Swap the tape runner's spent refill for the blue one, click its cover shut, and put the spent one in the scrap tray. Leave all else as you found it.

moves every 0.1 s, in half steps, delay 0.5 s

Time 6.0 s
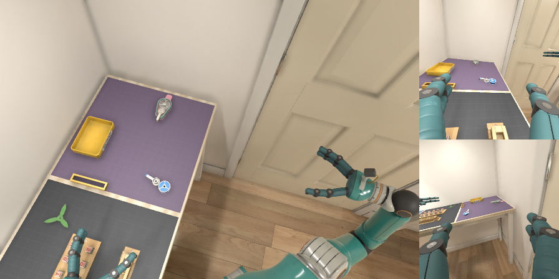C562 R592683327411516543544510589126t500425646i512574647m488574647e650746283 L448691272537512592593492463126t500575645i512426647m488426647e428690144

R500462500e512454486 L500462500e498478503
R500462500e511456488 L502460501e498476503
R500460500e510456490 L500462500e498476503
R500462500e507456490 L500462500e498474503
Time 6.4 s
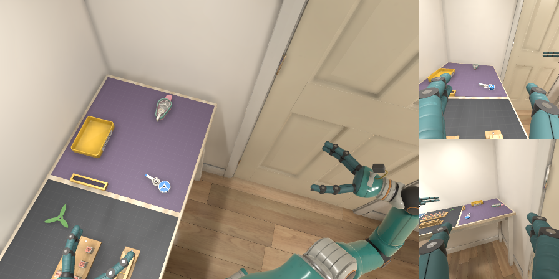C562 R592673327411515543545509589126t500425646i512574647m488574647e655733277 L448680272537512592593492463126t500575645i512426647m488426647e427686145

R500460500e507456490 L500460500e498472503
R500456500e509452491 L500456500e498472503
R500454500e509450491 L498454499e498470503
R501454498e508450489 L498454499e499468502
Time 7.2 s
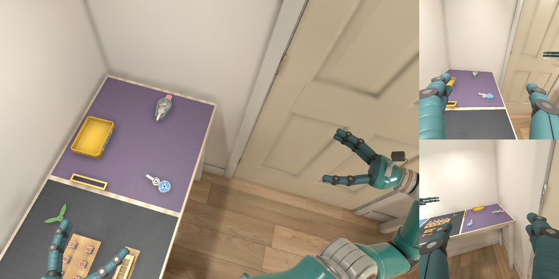C562 R592655327411515543545509589126t500425646i512574647m488574647e659713273 L448662272538512592593492463126t500575645i512426647m488426647e426675146

R500458500e509452491 L500458500e500470503
R500460500e509452491 L498460499e500470503
R500462500e510452490 L498462499e502474504
R499468502498500499500e509456487 L499470502497498500500e504480505
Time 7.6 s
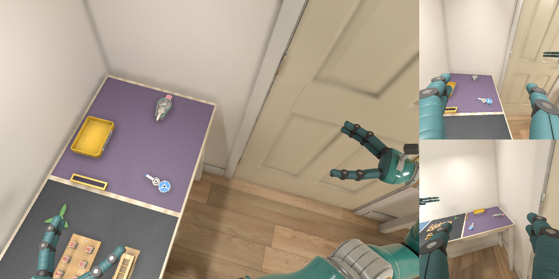C562 R592645327411515543544509589126t500425646i512574647m488574647e661702270 L448652272538511592593493463126t500575645i512426647m488426647e426668147

R499480502e506462485 L499482502e504486505
R498492503498500499500e506476485 L498496503498500499500e504500505
R499502504498500499500 Le502512504
R500500500498500499500 L500502500498500499500
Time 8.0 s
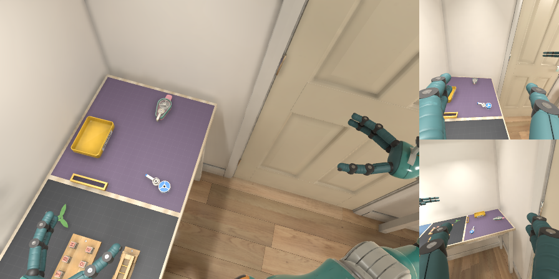C562 R592636327411514543544509589126t500425646i512574647m488574647e663692268 L448643272538511592593493463126t500575645i512426647m488426647e426662148

R501498498 L500498500
hold
hold
B503499499
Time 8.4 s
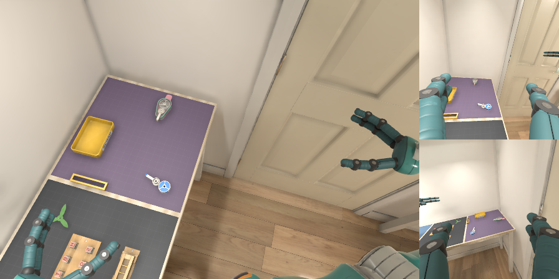C562 R591634327411516542544510589126t500425646i512574647m488574647e664686266 L447642272538512592593492463126t500575645i512426647m488426647e427662149

B513498495
B526496489
B540493484
B551491480
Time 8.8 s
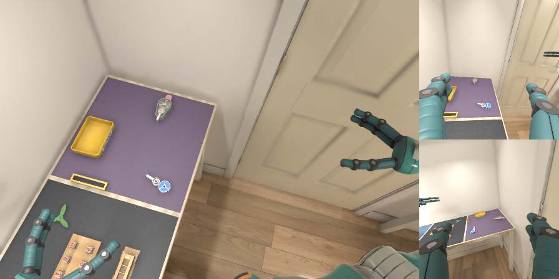C562 R591634327411516542544510589126t500425646i512574647m488574647e665686266 L447642273537513592593491463126t500575645i512426647m488426647e426662149

B558490478
B561489476
B560489476
B556490477
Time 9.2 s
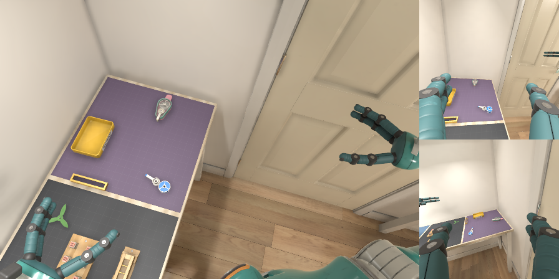C562 R591634334412516545547510588126t500425646i512574647m488574647e662686272 L445642284540512591592491461126t500575645i512426647m488426647e421662162

B549491480
B540493484
B527495489
B513498495
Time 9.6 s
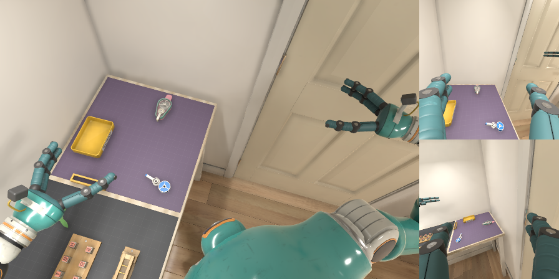C562 R589634356416516551553510584126t500425646i512574647m488574647e656686288 L440642316546513588589491455126t500575645i512426647m488426647e407662195

hold
hold
hold
hold
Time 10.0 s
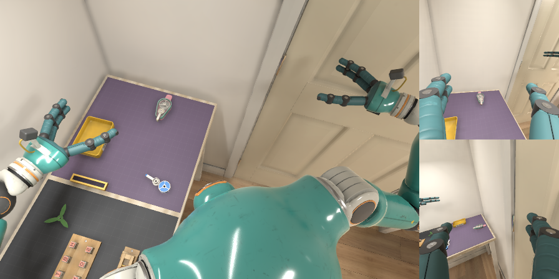C562 R588635371418517555557510582126t500425646i512574647m488574647e652686299 L438642338551513585586491450126t500575645i512426647m488426647e399662219

hold
hold
hold
L500504500
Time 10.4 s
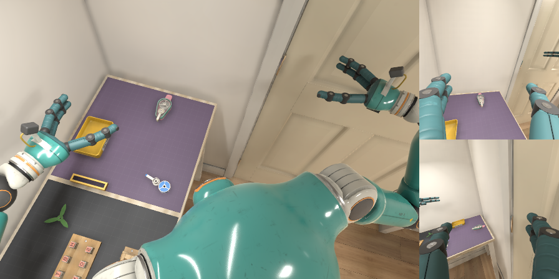C562 R589634370418516555557510582126t500425646i512574647m488574647e652686299 L438642338551512585586491450126t500575645i512426647m488426647e399662219

L494528504495502502500
L483572503487506504500e504512500
L478612500479510507500e505516498
L483624494479514507500e506518496
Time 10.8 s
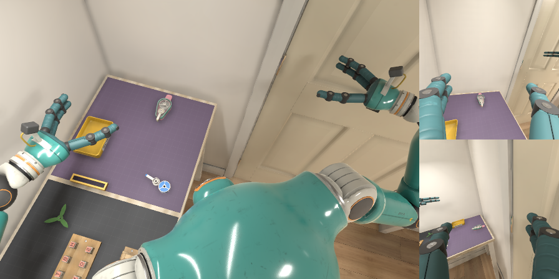C562 R589634371418516555557510582126t500425646i512574647m488574647e652686299 L438642338551513585586491450126t500575645i512426647m488426647e399662219

L491594491485512504500e505514498
L496544494492506503500e503506499
Le499498502
L500500500
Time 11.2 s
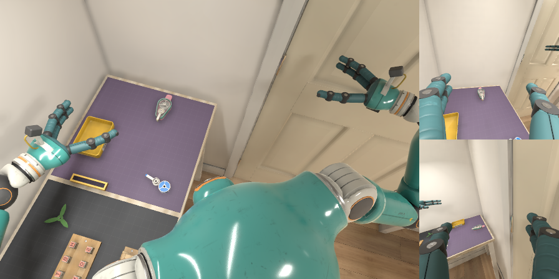C562 R588634371418516555557510582126t500425646i512574647m488574647e652686299 L435656338554521582584489448126t500575645i512426647m488426647e400664219

hold
Rt500502500i500498500m500498500 Lt500497500i500503500m500503500
R497496501501498498500t500511500i500489500m500489500 L502494501495500502500t500489500i500511500m500511500
R496492503502494496500t500507503i500495502m500495502 L504486504487498507500t500488500i500512500m500512500
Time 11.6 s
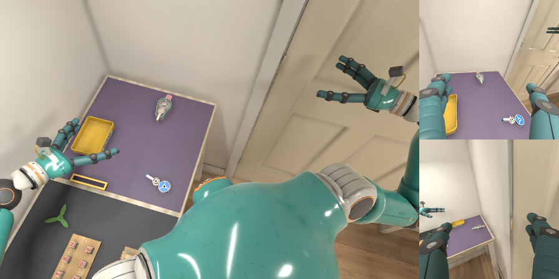C562 R588634371418516555557510582126t500425646i512574647m488574647e652686299 L434669337558528577581487444126t500575645i512426647m488426647e401667219

R487494504502488492500t500500499i500500499m500500499 L512484517480496513500t500490500i500511500m500511500
R473502509504484488500t500501499i500498499m500498499 L519486530472496515500t500493500i500510500m500510500
R464512513504484488500t500501498i500498499m500498499 L520494537472496515500t500494500i500504500m500504500e474392556
R462522514502488492500t500503499i500496499m500496499 L517504538478496513500t500494500i500504500m500504500e482436558
R461526512502490492500t500507501i500495501m500495501 L517508538481496511500t500499501i500505500m500505500e485482566
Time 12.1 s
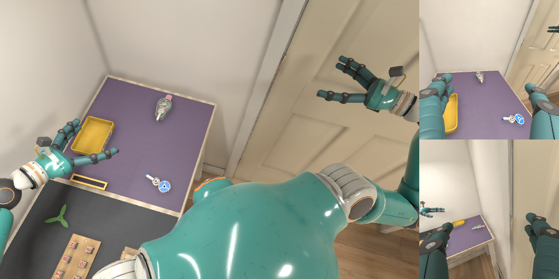C562 R588634371418517554556509582118t500432646i512567647m488567647e652685301 L434668337557531576582486444117t500568646i512434647m488434647e399661220

R456532512504490493500t500523503i500482503m500482503 L521512542481496511500t500504500i500501500m500501500e485518580
R442546518504488493500t500501500i500498500m500498500 L530522557478494513500t500499500i500501500m500501500e487550610
R430560523503486490500t500508501i500492501m500492501 L538526572477494515500t500484500i500511500m500511500
R425570525503486490500t500489498i500508498m500508498 L542536577475496514500t500497499i500500499m500500499
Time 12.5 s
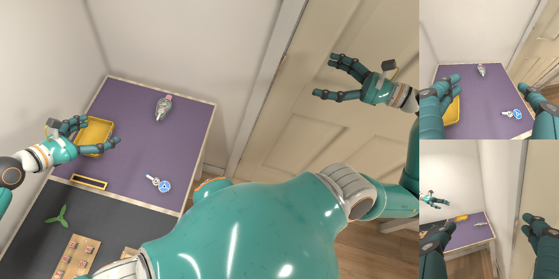C562 R582635373414522546547503588115t500433646i512565647m488565647e654682307 L438667343551551570585486449097t500558646i512443647m488443647e393641231

R426574523503488490500 L542540577477496515500t500491499i500506500m500506500
R425576521504488491500t500492498 L541544574478496513500t500506499i500495500m500495500
R427578521504488493500e480512539 L539546573479496512500i500496500m500496500
R428580524502488492500e477516542 L539550573479496512500
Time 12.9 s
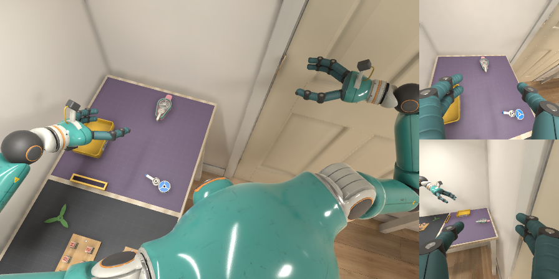C562 R571644376411526539540499592095t500444647i512556648m488556648e653682313 L443671354543565562588486454094t500557646i512446647m488446647e391649253

R428582524502490492500i500501500m500501500e473514545 L540550572479496514500
R430582523503490490500e470516546 L538550571479496514500
R431584521503488490500 L538558568478496513500i500499500m500499500
R433582522503488490500 L536558567478496513500
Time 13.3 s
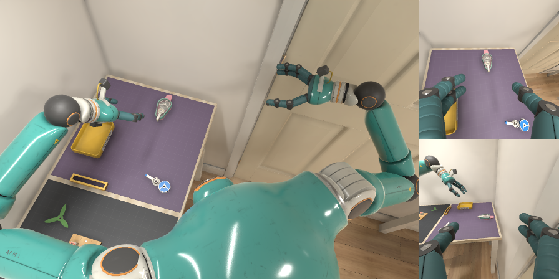C562 R554660380410531530530494595108t500436646i512562647m488562647e650684320 L452680370534579550590487459085t500551646i512450647m488450647e397654281

R435586523503488490500 L537560565478494513500
R437588522503486490500 L535562564477494515500
R444586519503486490500 L532564561474496516500
R457572514504486488500 L525556548474496516500
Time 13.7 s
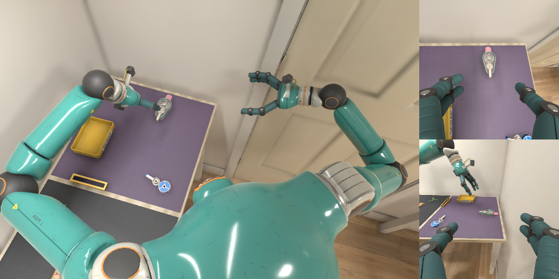C562 R539678385410537523521491597110t500436645i512563647m488563647e643688330 L460692385525590537592490463091t500555646i512447647m488447647e410655303

R468558511504486488500 L519548534476494517500
R479544507504488491500 L511538523479494514500
R489530504503490495500 L504528513483496512500
R496516503500494496500 L502514505489498508500
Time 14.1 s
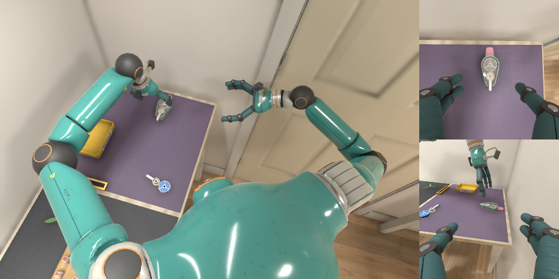C562 R525696389411543514510488599110t500436645i512563647m488563647e633693339 L468705398514597521594494468092t500555646i512446647m488446647e430655321

L500506500
L497504501
hold
R500502500
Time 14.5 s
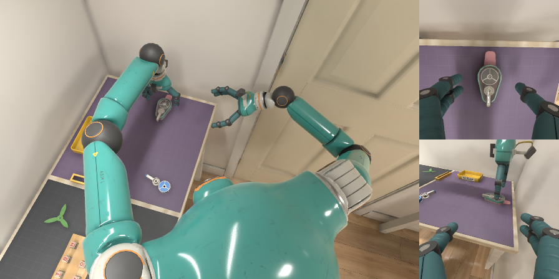C562 R518709391413549507499485599110t500436645i512563647m488563647e628695343 L471715405503600503596499471092t500555646i512446647m488446647e453652331

L500500500
hold
hold
hold
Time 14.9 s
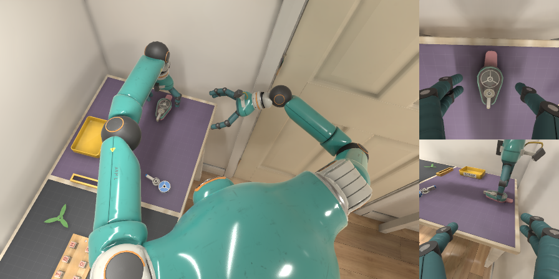C562 R518710391413550505497485599110t500436645i512563647m488563647e627695344 L471716405500600500596500472092t500555646i512446647m488446647e457652332

L503506499498500499500t500495500i500504500m500504500
L503512499t500487500i500512500m500512500
L503518499i500512500m500512500
L500524500i500512500m500512500
